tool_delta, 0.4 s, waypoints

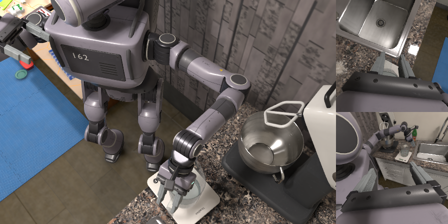R -395 665 645, 87 37 -32, -32 -6 -94, 94. L -2 885 242, -25 83 -51, -84 8 54, 38. Camera 1061, 0 85 53, 100 0 0

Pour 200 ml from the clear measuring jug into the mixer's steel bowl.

R500500500 L510509495525512481500
